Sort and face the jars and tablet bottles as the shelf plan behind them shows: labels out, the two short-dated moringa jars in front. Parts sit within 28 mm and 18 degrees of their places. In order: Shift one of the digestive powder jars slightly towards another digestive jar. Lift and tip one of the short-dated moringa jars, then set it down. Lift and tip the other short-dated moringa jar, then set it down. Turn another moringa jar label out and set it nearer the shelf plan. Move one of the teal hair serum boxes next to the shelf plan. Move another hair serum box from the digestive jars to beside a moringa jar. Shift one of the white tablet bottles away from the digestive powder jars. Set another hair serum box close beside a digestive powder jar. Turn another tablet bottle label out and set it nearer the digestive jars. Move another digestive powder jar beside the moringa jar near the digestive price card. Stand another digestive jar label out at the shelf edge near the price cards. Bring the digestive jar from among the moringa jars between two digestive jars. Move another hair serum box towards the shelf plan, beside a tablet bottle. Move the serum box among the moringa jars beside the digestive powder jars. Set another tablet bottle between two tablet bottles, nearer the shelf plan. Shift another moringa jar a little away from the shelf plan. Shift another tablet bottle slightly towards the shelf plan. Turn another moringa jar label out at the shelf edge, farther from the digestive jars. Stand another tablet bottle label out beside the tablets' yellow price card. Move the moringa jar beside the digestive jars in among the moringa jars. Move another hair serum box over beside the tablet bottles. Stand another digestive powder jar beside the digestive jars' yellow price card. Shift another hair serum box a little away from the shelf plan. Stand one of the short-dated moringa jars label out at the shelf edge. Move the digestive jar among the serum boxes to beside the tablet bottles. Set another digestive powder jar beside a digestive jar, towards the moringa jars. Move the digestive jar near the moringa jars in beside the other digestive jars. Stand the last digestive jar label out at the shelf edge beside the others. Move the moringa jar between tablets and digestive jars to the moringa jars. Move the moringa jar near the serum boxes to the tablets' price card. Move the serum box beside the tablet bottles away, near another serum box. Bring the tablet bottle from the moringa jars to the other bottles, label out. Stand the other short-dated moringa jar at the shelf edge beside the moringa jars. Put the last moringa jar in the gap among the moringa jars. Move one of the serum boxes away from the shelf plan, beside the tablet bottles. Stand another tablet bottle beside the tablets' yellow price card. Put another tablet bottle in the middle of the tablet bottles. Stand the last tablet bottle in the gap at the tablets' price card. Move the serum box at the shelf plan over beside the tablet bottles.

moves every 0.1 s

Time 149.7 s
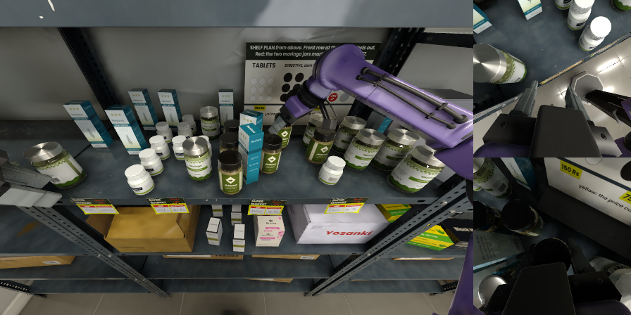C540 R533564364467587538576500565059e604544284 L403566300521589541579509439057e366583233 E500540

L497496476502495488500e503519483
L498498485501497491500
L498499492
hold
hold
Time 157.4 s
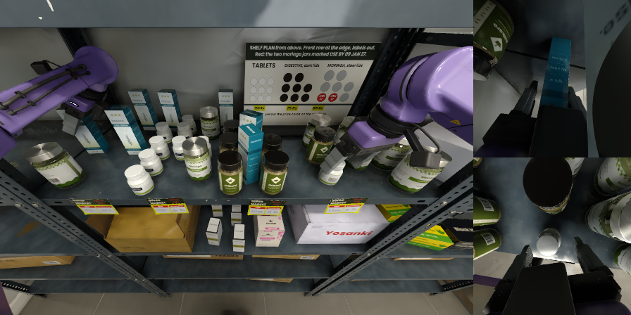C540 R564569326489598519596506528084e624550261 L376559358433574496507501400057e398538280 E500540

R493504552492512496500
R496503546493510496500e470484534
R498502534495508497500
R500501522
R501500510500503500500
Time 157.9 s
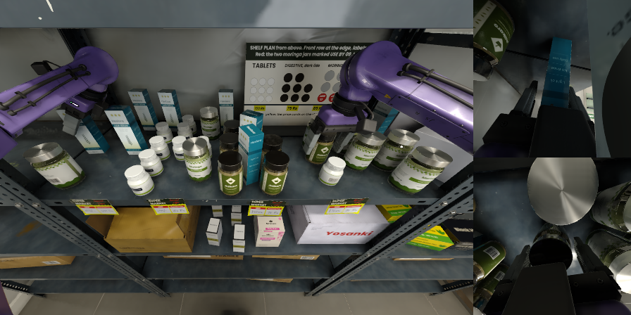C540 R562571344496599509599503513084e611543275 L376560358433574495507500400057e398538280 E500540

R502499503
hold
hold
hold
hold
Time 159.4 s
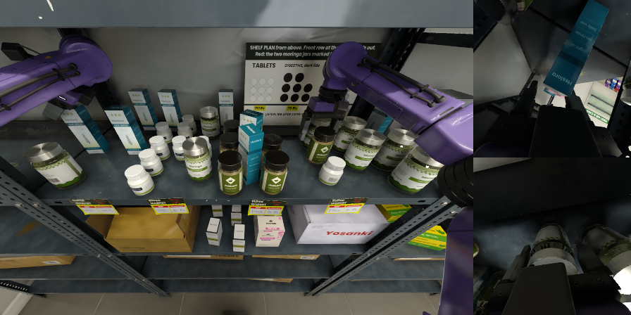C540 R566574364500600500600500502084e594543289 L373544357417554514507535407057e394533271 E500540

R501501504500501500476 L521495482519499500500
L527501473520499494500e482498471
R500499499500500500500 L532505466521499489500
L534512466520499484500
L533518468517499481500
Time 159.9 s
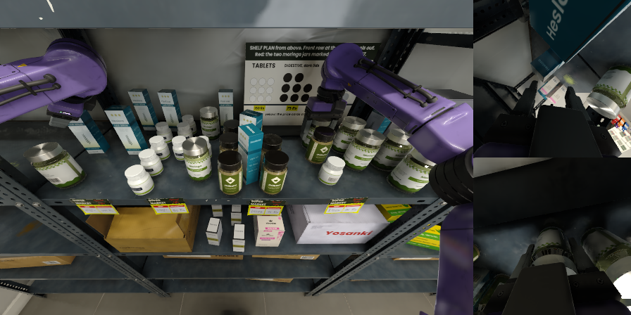C540 R565574366500600500600500501065e593543290 L385544346422554531513562423057e387532258 E500540

R500500500500500500493 L530523471513500478500e479515478
R500499501500500500504 L527524470511500475500e474527482
R499495501 L520523465510500473500e469539481
R499491500 L516521460509500471500e468546478
R499488499 L514514457507500469500e472548479
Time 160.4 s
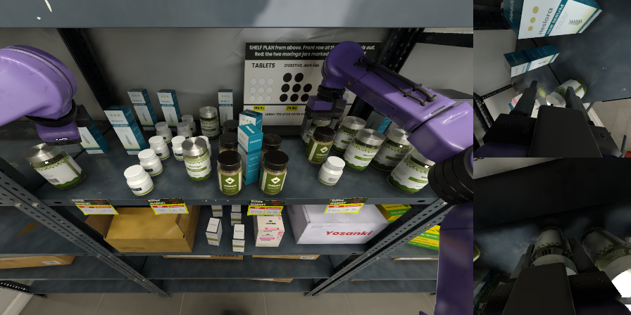C540 R566573366500600499600500501065e592542290 L396554331445572543537567436057e375545248 E500540

R499489498 L514507456504500467500e478546482
R500492499 L512504459502499468500e485540486
L509504463500498470500e488537486
R501499501 L505509463498498470500e490539484
L502513460497497468500
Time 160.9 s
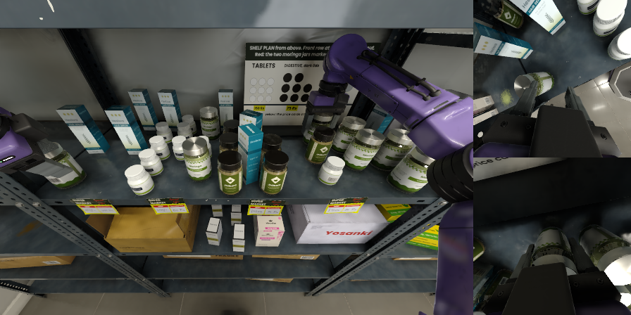C540 R565570366500600500600500501065e591541290 L401557313483587547566546440057e367564240 E500540

Re500500501 L500516458497497467500e494550477
L499515458497497467500e497549472
L498513463497497471500e501540471
L499509469497498477500e503530475
L500506478498499484500e503523480
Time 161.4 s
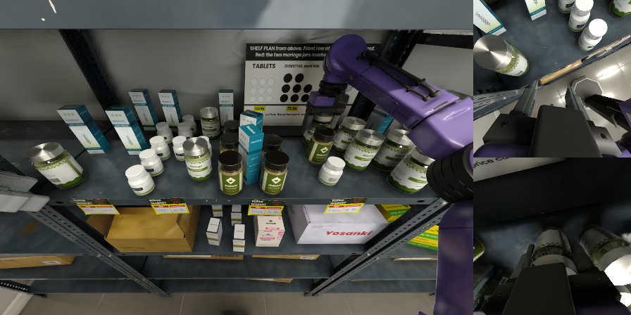C540 R566570366500600500600500501065e591541291 L402564296522587545582509443057e366584229 E500540

L501504486498499489500
L500502493
L500501497499500497500
hold
L500500500
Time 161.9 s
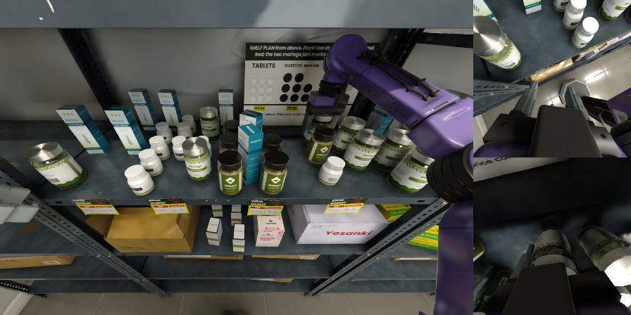C540 R566570366500600500600500501065e591541290 L402565292530585544582500443057e367588225 E500540

hold
R500499500501500500500
R500498502504499500500
R501497504508498499500
R502494507516497498500
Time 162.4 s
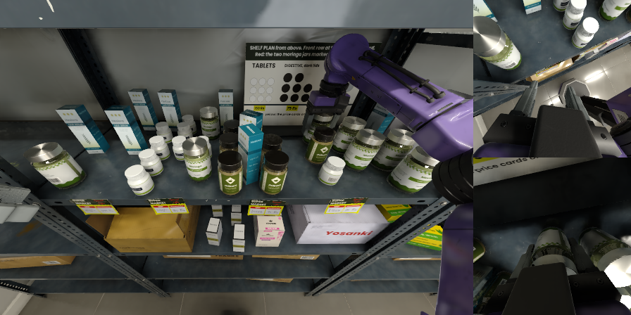C540 R566569367501600506600499503065e593541289 L402565293530585544582500443057e367588225 E500540

R503492508524495498500
R503486508529494498500
R504482506530493498500e539513476
R505477503530493498500
R506474500529494498500
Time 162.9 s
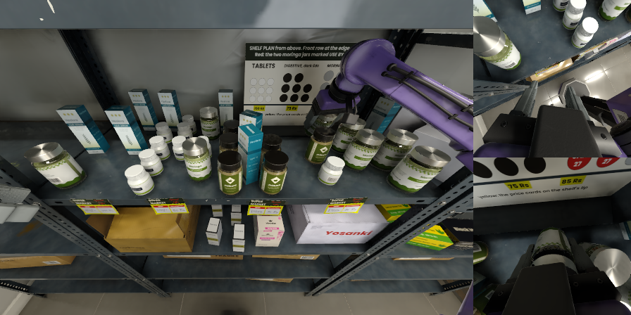C540 R567563370501588548599493510065e608545280 L402565293530585544582500443057e367588226 E500540

R507470494528494498500
R508468486527494498500
R511468475525493499500
R513470465522493499500
R514475459518494498500
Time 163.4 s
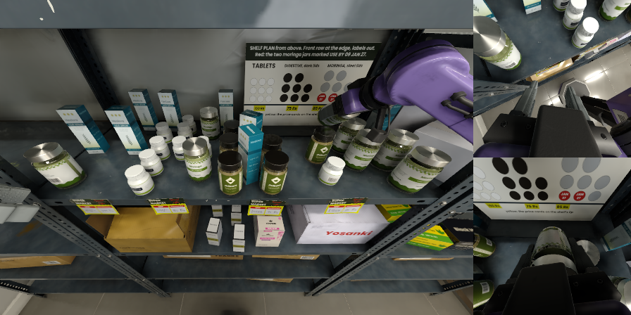C540 R571550362497565576598486515065e623553264 L402565293530585543582500443057e367588225 E500540

R513480457513495498500
R509486460506495498500
R505490464500495498500
R499496463493494497500
R495501459487493497500e502501494
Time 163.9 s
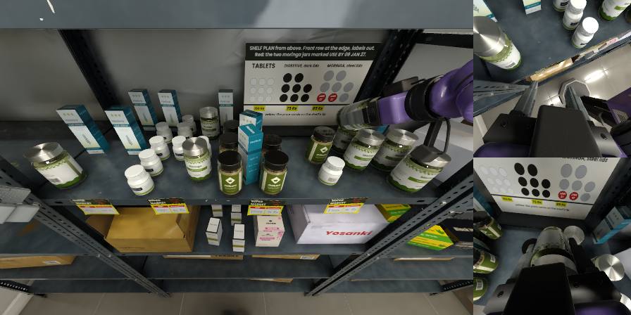C540 R575544343492558581595481523065e630559252 L402565293530585544582500443057e367588226 E500540

R493509457482491496500
R495516458479491496500
R503523464478492495500
R512528469478493494500
R520534475477493493500 L500500500
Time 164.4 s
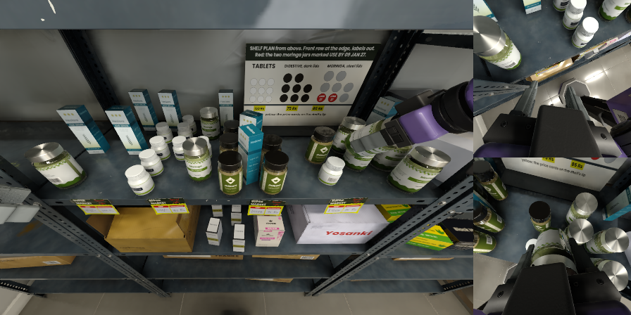C540 R576552326488580559590484540065e631560249 L402565293530585544582500443057e367588226 E500540

R524539479475493492500
R524541485473492492500
R521539491471492491500
R518530497470492491500
R516520501472493492500
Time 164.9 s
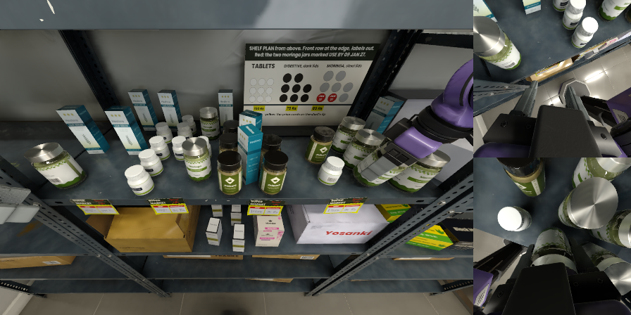C540 R585569321495598520583493556065e630560251 L401565293530585544582500443057e367588226 E500540

R513512502477495494500
R510509501483496495500
R505509500
R502510499496499498500
R500508499
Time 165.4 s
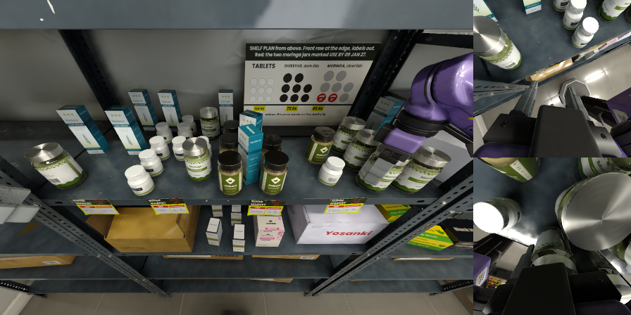C540 R589574321500600500580500560065e627555256 L401565293530585544582500443057e367588226 E500540

R500504500500500500517
hold
hold
hold
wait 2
R500496501503500502500 L502499503501502501500
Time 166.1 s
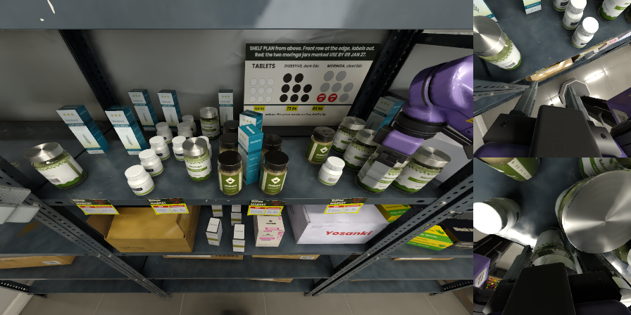C540 R589574321500600500580500560082e627556256 L401565293530585544582500443057e367588226 E500540

R499492502506500504500 L505498507503504502500
R497486504513500508500 L511495515506509505500
R497482505519500510500 L517492523510514508500
R498480505524500511500 L524489533514521511500
R499480504524500510500 L529487540518525512500
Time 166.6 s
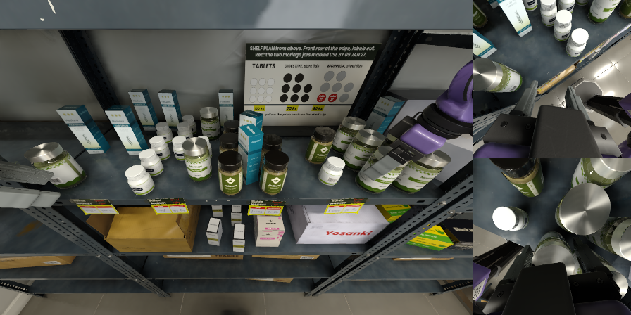C540 R588567323487596525580495559082e630561251 L408562302531582548568516429057e366584230 E500540

R501478501521500508500 L533486545521528513500
R502475497517499505500 L535486548523530514500
R504472491512499503500 L536487550524531514500
R504472485508499501500 L537486550524531514500
R504480476504500502500 L537486550524530513500
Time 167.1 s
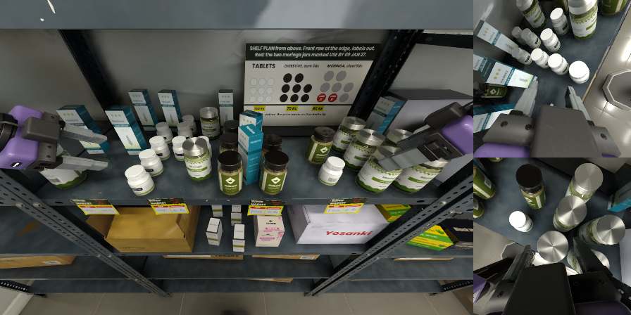C540 R589556320481587545580487558082e633566244 L424556324539572558523553418057e366572238 E500540

R504491467501500503500 L538486549524530513523
R508507458499500506500 L538486548524530513500e508473525
R514519454498500507500 L539486548525530513500e510475528
R517525455497500508500 L540486548525530513500e513477533
R517524460497500507500 L540487548525530513500
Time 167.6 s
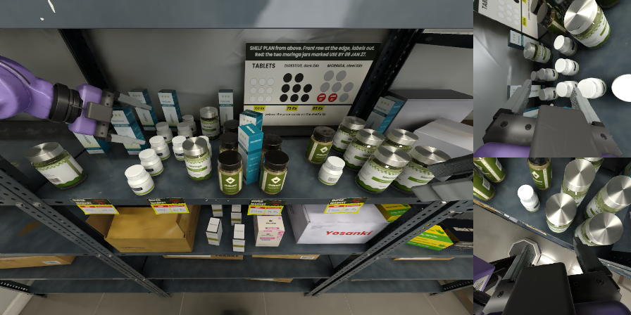C540 R594560301473585545581495558082e634578234 L441549346553560560475579443080e370558250 E500540

R513519471497500505500 L539487547525530513500
R509513481498500503500 L538488547526529512500
R504507491 L538488547526529512500
R501503496499500501500 L537489546526528512500
R500501499 L535490542524526511500
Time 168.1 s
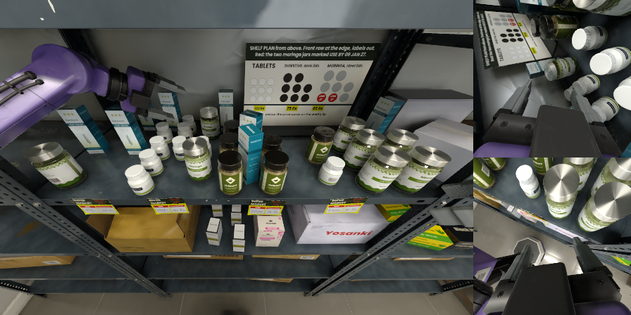C540 R597565294469585544581500558082e633587227 L458544366568551553443582495080e381550269 E500540

L531491537521523510500
L525493530518519508500
L520494524515516506500
L513496517511511504500
L508496511507507503500
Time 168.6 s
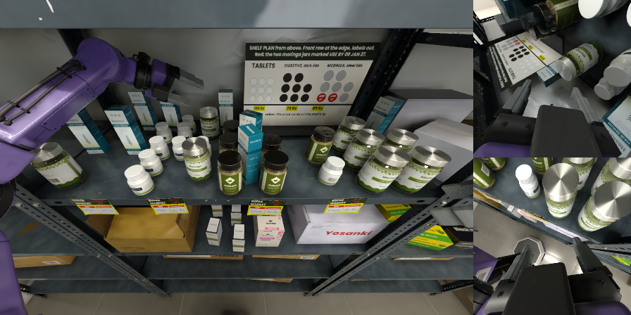C540 R597565294469585543581500558082e633587227 L468542378576547545437572529080e393550283 E500540

L504498506
hold
hold
hold
hold
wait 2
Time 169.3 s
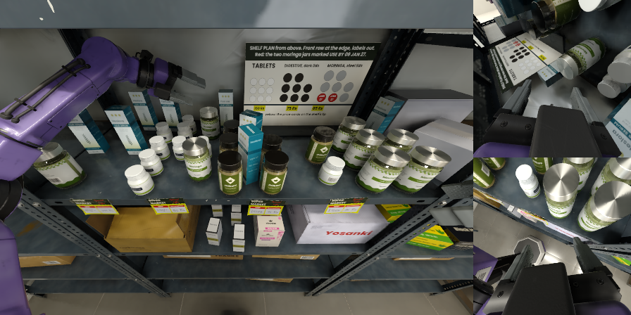C540 R597565294469585543581500558082e633587227 L468541379576547545437571531080e395550285 E500540

Le500495497
Le501489494
Le501484492
Le502486493
hold
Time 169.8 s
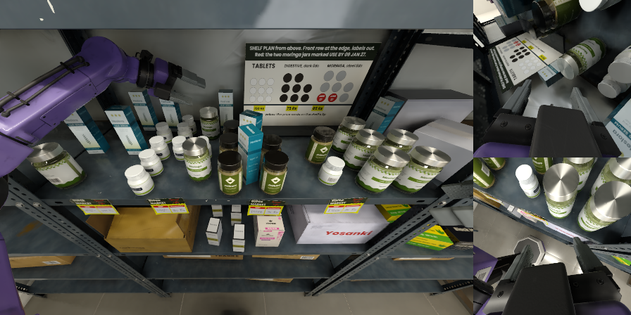C540 R597565294469585543581500558082e633587227 L468541379576547545437571531080e395545283 E500540

hold
hold
L496498502501499499500
L492494504503496499500
L484489509506491497500
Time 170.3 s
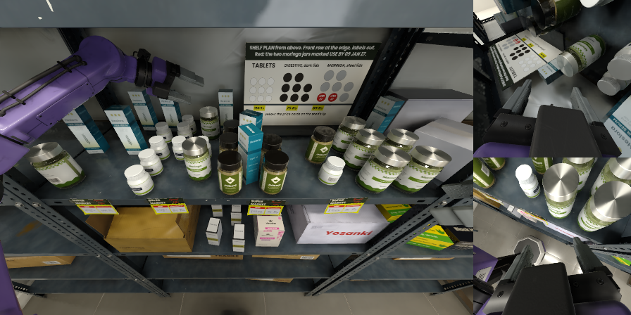C540 R597565294469585543581500558082e633587227 L467540380575546548437571531080e395545282 E500540

L476484514509487496500
L466479519512484496500
L460477523513482496500
L457480525512482498500
L456486525511482499500
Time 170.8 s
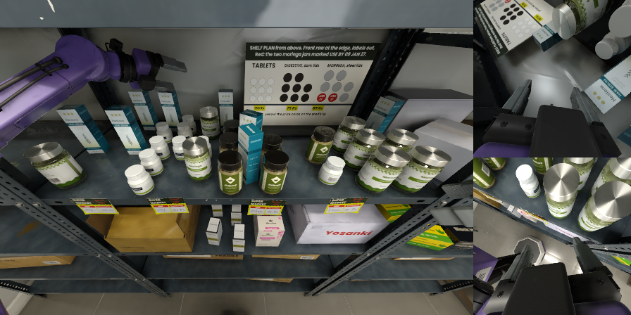C540 R597565294469585543581500558082e633587227 L453532389564532570434570528080e390544277 E500540

L454493525509482501500
L450499525507482503500
L446501526505481504500
L444502526504480506500
L445503523503480507500
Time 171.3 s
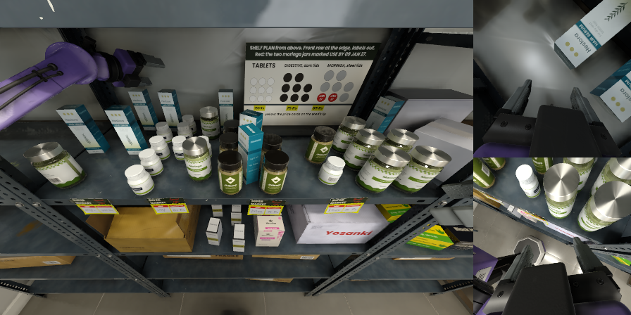C540 R597564294469585543581500558082e633587227 L428531401536526589424563513080e389542274 E500540

L447505518501482508500
L451508512498485509500
L454512507495487510500
L454518501489487512500
L452524497485488514500
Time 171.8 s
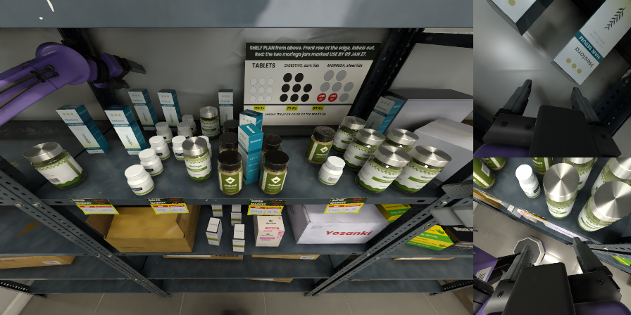C540 R597565294469585543581500558082e633587227 L405536405511537592414550490080e391539274 E500540

L453526495482489514500
L455526494481492514500
L464525495482495512500
L473523495484498510500
L484519496488500507500
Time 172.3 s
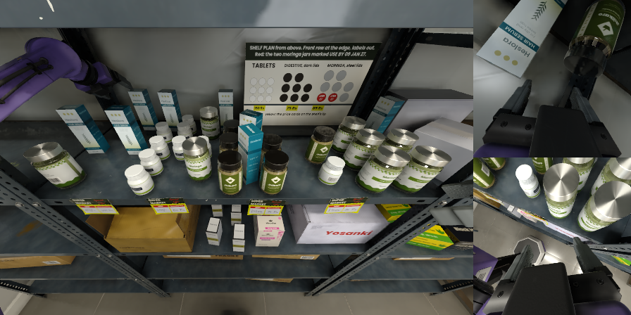C540 R597565294469585543581500558082e633587227 L389547403494560580408528472080e396538278 E500540

L491513496491501505500
hold
hold
hold
hold
L499504499498500501500
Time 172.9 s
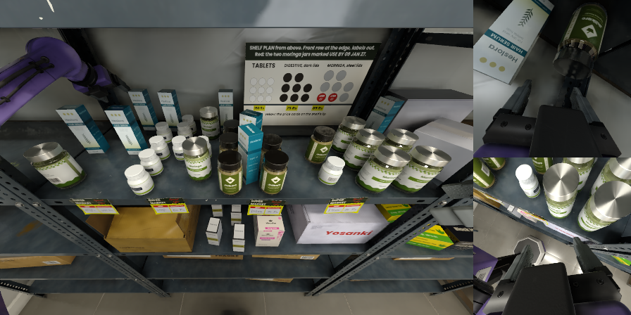C540 R597565294469585543581500558082e633587227 L387550402493565576407523471080e397539280 E500540

L498508497495501502500
L497515493491503504500
L497522489487505506500
L499529485483506507500
L501533482481508508500
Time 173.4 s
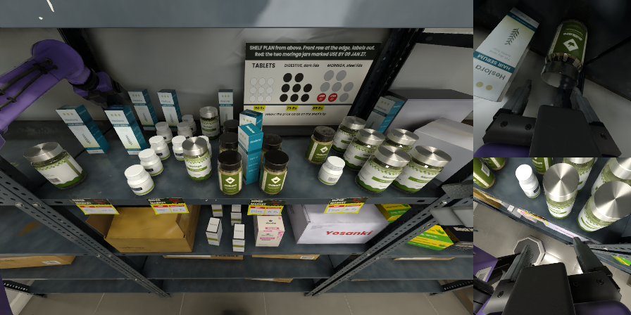C540 R597565294469585543581500558082e633587227 L386557398492575566405513473080e398540282 E500540

L503531482482508507500
L503527484486507505500
L503519488490505503500
L502513491494503502500
L502506495
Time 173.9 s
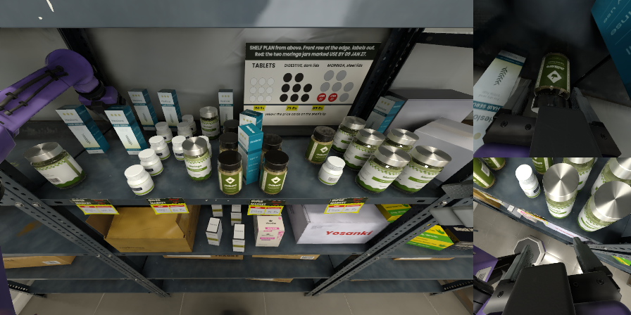C540 R597565294469585543581500558082e633587227 L387568392491586551402501481080e399541283 E500540

L501502497498500501474
L500500499499500500500
hold
hold
L500499500
L500495500500500500493
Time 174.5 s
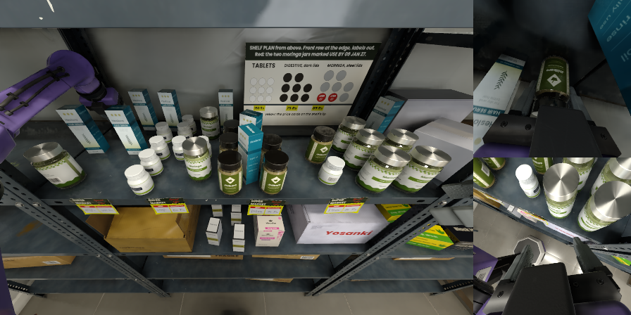C540 R597565294469585543581500558082e633587227 L388569391491587549402500482059e399541283 E500540

L500490500500500500504
L501486500
L501486500
L501490500
hold
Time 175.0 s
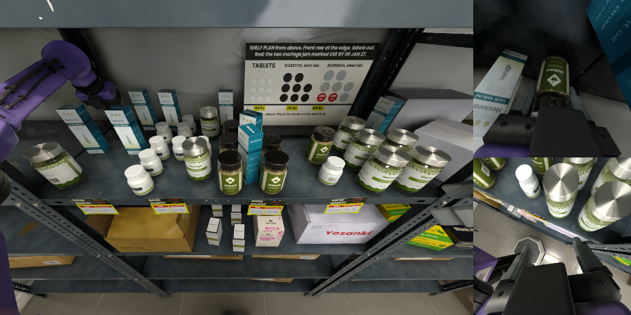C540 R597565294469585543581500558082e633587227 L388564391491587549402500482059e401540284 E500540

hold
hold
L500495501502500502500
L500490502505499504500e493497493
R501500500 L500481504511497508500
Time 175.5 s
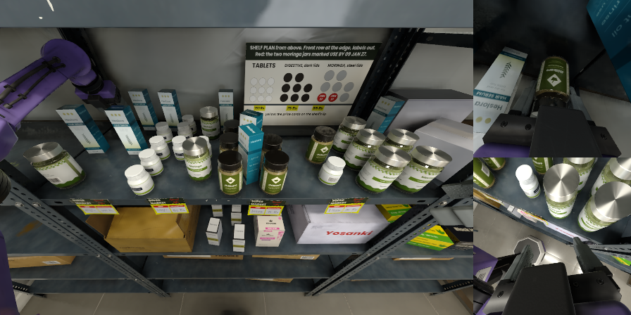C540 R597565294469585543581500558082e633587227 L388563392489585551402498481059e401540284 E500540

L501473504516495512500
L502468500519494514500
L505468495519493513500
L507473490517493508500
L509479486514494503500
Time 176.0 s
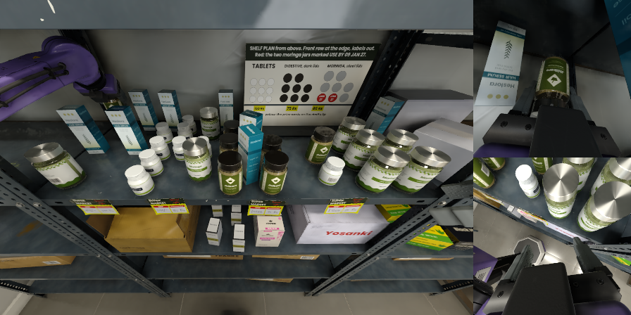C540 R597565294469585543581500558082e633587227 L389551392469566569405487470059e396533272 E500540

L511486483511494497500
L514490482510494491500
L518492480511495484500
L520492478512496480500
L525490476513497477500e477510474
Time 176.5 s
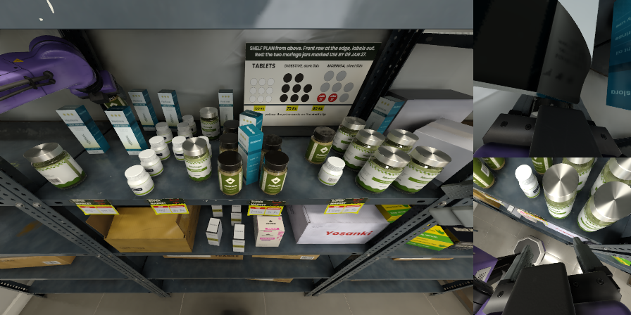C540 R597565294469585543581500558082e633587227 L396546383472557578408508461059e390530261 E500540

L528488476514497477500e475517479
L532486481514497480500e479519487
L535485487514496483500e487515496
L540484494514493488500e497508506
L544485497514491491500e505500512
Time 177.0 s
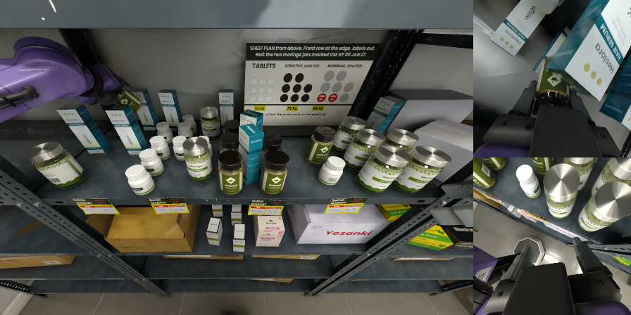C540 R597565294469585543581500558082e634587227 L410540376482545588418542461059e383536256 E500540

R496500502500499500500 L545486494512490494500e513490512
R489500503501497500500 L542489488509490495500e517483508
R476498506501493500500 L534494481505490497500e517484506
R463496509501489500500 L527499476500490498500e515487505
R452496514501485500500 L520508470495489499500e513489504
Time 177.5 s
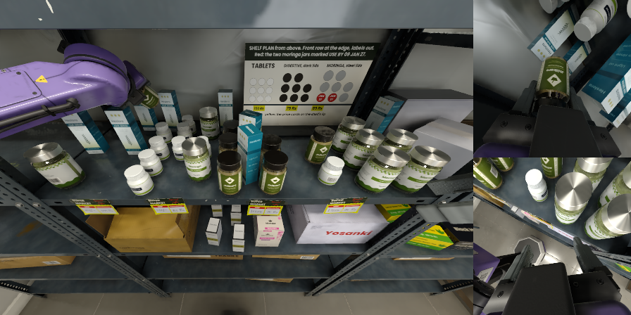C540 R590564297466585541577499564082e633584230 L428535370471535589428553455059e388531260 E500540

R447495517501484500500 L516515464490487498500e512489503
R450496520502484500500 L509522456485485498500e509491502
R455496523502485500500 L501526451482484498500e506494499
R458496528502485500500 L492526449480484498500e500498497
R460496533501484500500 L483524453480485497500e496502496
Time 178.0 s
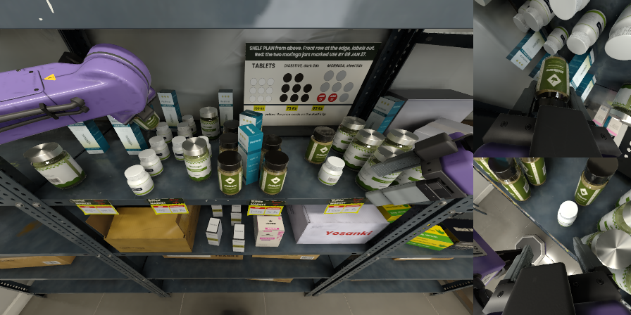C540 R570563304459584534561498579082e634571240 L432544353456551574440544434059e391528259 E500540

R461497536501485500500 L475522461481485497500e493505496
R464499537501485500500 L470524470481485496500
R465501536501486500500 L468530473478484494500
R467502535501486500491 L470534473476482491500
R467502536500486499500 L474533473477482490500
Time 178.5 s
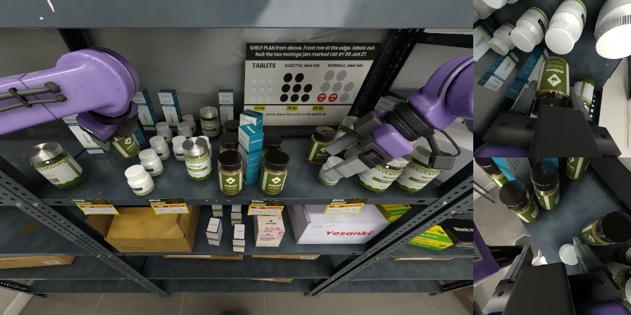C540 R552562321452585523539497592077e628556254 L419557336446574539463521409059e389528256 E500540

R467502538500486499500 L478529476479484490500
R471503540500487498500e473482542 L483523481483487492500
R476504542500488499500 L487518485487490494500
R479504546500488499500 L493515491492494496500
R481504549499487499500 L498512495
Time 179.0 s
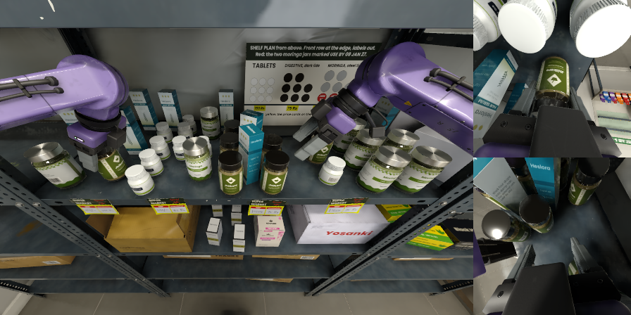C540 R540563339451586512519498598073e616547272 L412567327450586510483501402059e390527255 E500540

R481504546500488498500 L501509499
R481503539500491498500 L500505500500500500517
R484502528500494499500
R489501518500496500500
R495501509
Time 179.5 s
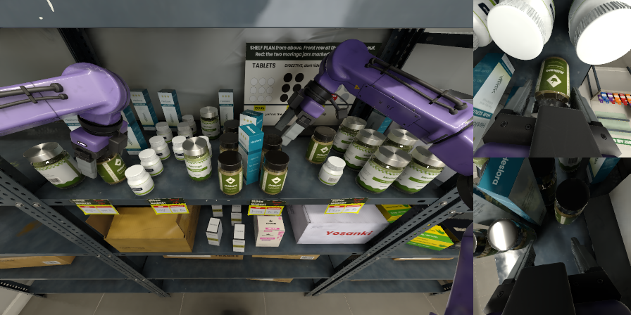C540 R532565355452588504505499600073e601544286 L412570327451587508483500401076e389528255 E500540

hold
hold
hold
hold
hold
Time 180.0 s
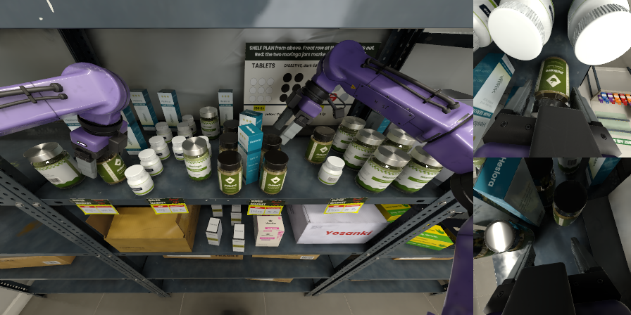C540 R531565356451587504505498600073e600544287 L412569327451587509483500401076e389528255 E500540

R497500504500499499500 L497498501501498498500e497503501
R493501510500498499500 L494497501502495496500e495505499
R484503520500495499500 L487496501503490491500
R476505527500493500500 L482497501505486487500
R468507528500491500500 L481498498507484484500e480519490
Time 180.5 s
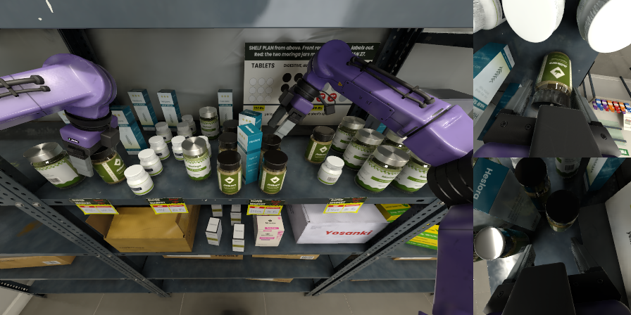C540 R527566362452588501500498600073e591544292 L408568328458591507494505400076e386530254 E500540

R463507523500490501500 L483501493508483483500e475527489
R462507513499490501500 L488502486508483483500e472534488
R466506504499490501500 L492503481508483483500e472538486
R474504499499492501500 L498503476509483483500e474541483
R483502497500495501500 L502503473509482482500e476545482
